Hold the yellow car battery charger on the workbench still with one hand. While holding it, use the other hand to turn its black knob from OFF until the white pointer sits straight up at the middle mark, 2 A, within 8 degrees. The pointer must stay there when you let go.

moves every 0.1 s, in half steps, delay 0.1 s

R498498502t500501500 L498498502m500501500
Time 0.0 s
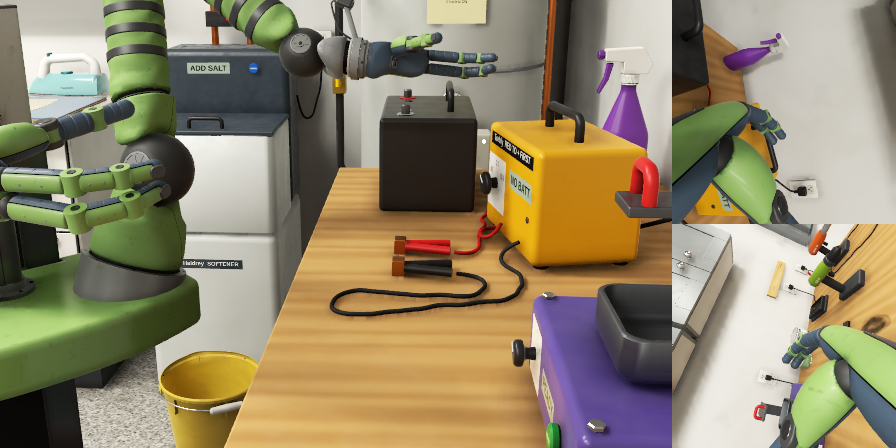C518 R461533400594485532534521409118t515472641i523610644m506610644e338488455 L547532551572487432432466434118t515527641i523390644m506390644e414488604

R505502515499500494500t500506502i500494500m500494500 L502498502504502499500t500495502i500506500m500506500
R518510538500500486500t500511502i500488500m500488500 L508498503513506496500t500489502i500512500m500512500
R537522569500502476500t500511504i500488500m500488500 L515500505525512494500t500489502i500512500m500512500
R554530597500502467500t500512501i500488500m500488500 L521500506536518492500t500492503i500512500m500512500
R563536617500504464500t500510500i500488500m500488500 L525500506542520493500t500490500i500512500m500512500
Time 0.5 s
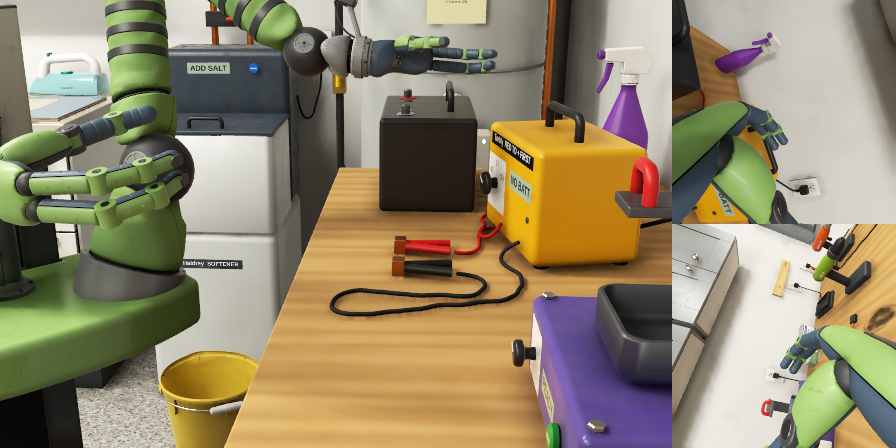C518 R466535409591475532536517408096t515485645i523596644m506597644e345488455 L549533551568493427428476435097t515516644i523404644m506404644e415489606

R566538625502506464500t500505498i500488500m500488500e622520509 L527498507544522493500t500492499i500512500m500512500
R565538627504508466500t500504499i500488500m500488500e628524520 L527498507544522493500i500512500m500512500
R565536629505508470500t500506501i500495500m500494500e629530529 L527496507543520495500t500495500i500512500m500512500
R565534629504506474500t500508499i500495500m500495500e624534536 L528496505543520497500t500492499i500512500m500512500
R565534629506506479500t500508499i500496500m500496500e618536543 L526494502543518497500t500491500i500505500m500505500
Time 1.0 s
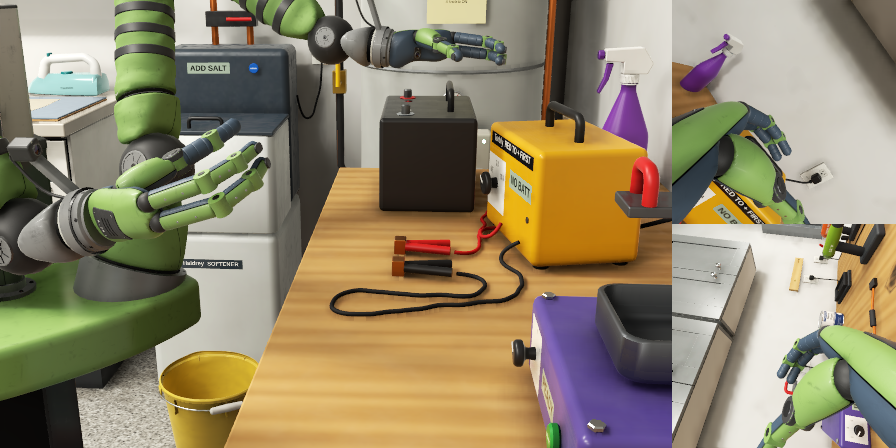C518 R479541432585456527535511407074t515493645i523582644m506582644e365492457 L554534551557512419419497442071t515508645i523422644m506422644e419490609

R565532629507506483500t500506500i500497500e611538552 L526494502543518499500t500493501i500505500m500505500
R565530629511508486500 L526496502543518499500t500490501
R565530629512508490500t500501500i500499500 L526496502542516501500t500490501
R563530631513506494500t500505501i500496499m500498499 L524496500542514501500t500501500
R563528631513506498500t500502500i500499500m500500499 L524494500542512503500t500495501i500505499m500503499
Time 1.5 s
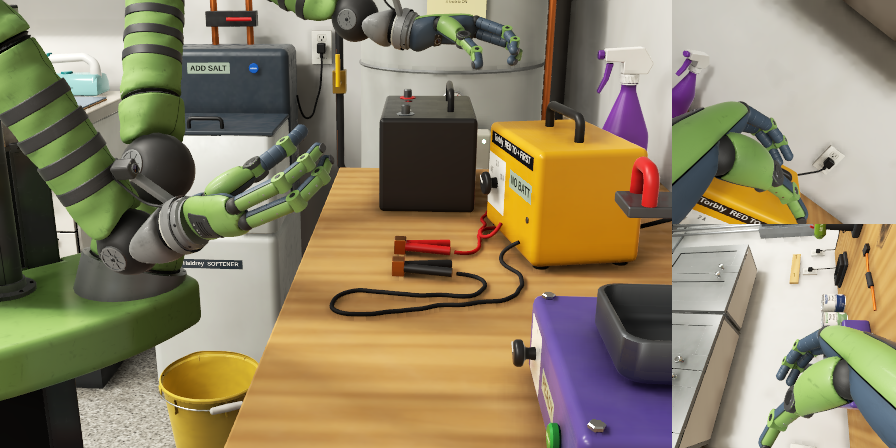C518 R495548461581445519531513406061t515502645i523577644m506578644e391501469 L560535551546540421411514456051t515494646i523429644m506428644e425492614

R561526630514504500500i500501500m500501500e563532572 L525494498542512503500t500497500i500500499m501500500
R563524631515504505500m500501501e556530575 L525494498542510503500t500496500i500499500m500499500
R563524631519502509500e548528573 L525496496542510503500i500499500m500499500
R561524630520502514500e539528568 L523496496542508503500t500492501i499505499m500503499
R561524630522500516500e533528565 L523496496542506503500t500499500i500499500m500500501
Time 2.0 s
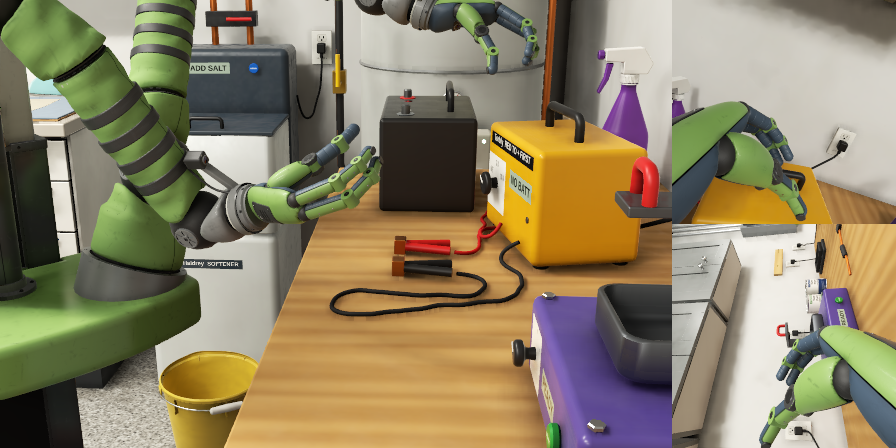C518 R509554487583446510528525407059t516504646i523578644m506578644e403508483 L565536552539563433408524469045t515490646i523431643m506429643e432492615

R561522630523500520500 L523496496540504503500t500499500m500499501
R561520630526498523500 L523496496540502503500
R559520630528496525500 L523496494540502503500t500501500
R559520628529494529500 L523498494540500501500
R559518628531490532500 L524500492540500501500
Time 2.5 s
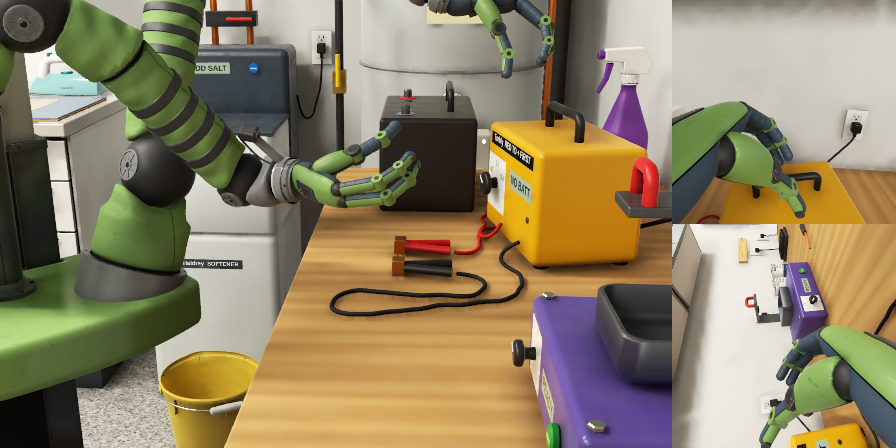C518 R523560514591459502523546415059t516504646i523578644m506578644e409513495 L571537552536581454407530479046t515490646i523428643m506429644e438490608

R561516626533490534500 L523500494541498499500
R561516628534486536500 L523500494539496497500
R561514628536486539500 L521500494539496495500
R556514619538484539500 L519500493538496494500
R552512609536484539500 L517502493534496494500
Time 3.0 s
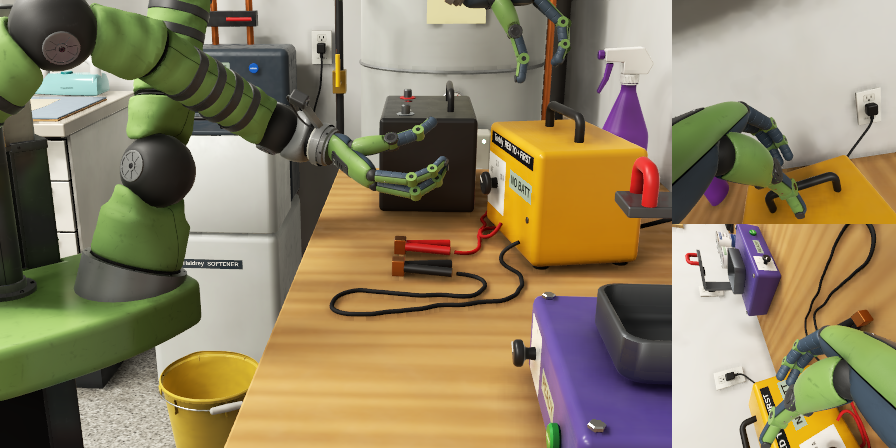C518 R537565540598483502514571431059t516504646i523578644m506578644e414521503 L576538552539590479408537486046t515490646i523428643m506429644e443487599

R543510591531484534500 L515500495530496493500
R534506571526486527500 L513500496523498494500
R522504547517490517500 L506498499515498495500
R510500524 L502498498
R503498509504496503500
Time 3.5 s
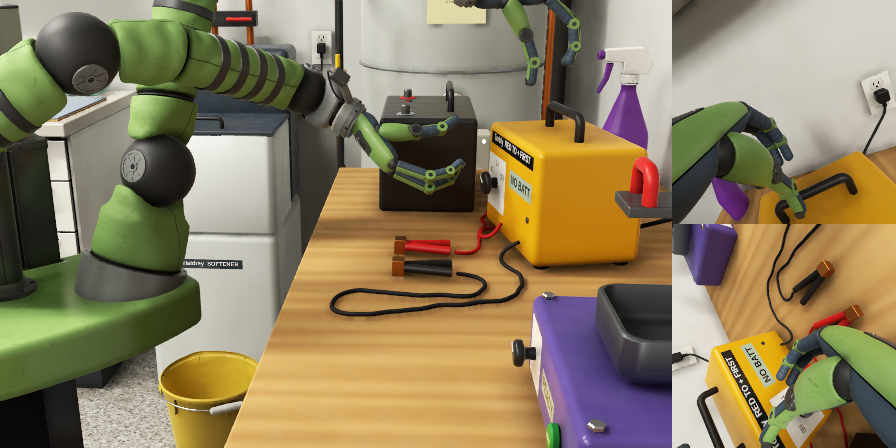C518 R545568554600499509506584446059t516504646i523578644m506578644e419527506 L579539552543590493410542491046t515490646i523428643m506429644e446486595

hold
hold
R496498499500500500500
hold
hold
L492496501
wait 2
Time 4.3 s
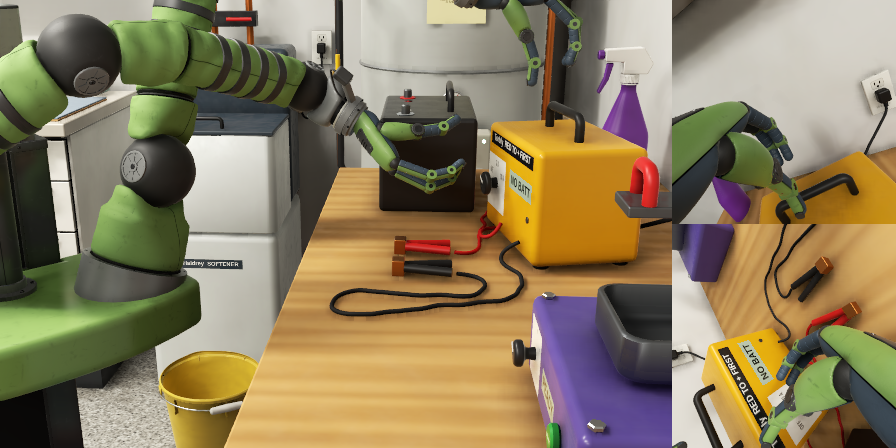C518 R545568555599500510505584446059t516504646i523578644m506578644e419528505 L579538552543590494410542491046t515490646i523428643m506429644e445486595

hold
hold
R501518504t499505501i500495500m500495500 L504514499t500495500i500504500m500506499
R507538507 L511532498502500502500
R514560513i500495500m500495499 L521552496t500495500i500504500
R520568516t500505500m500498499 L525560496t500495500i500504500m500505500
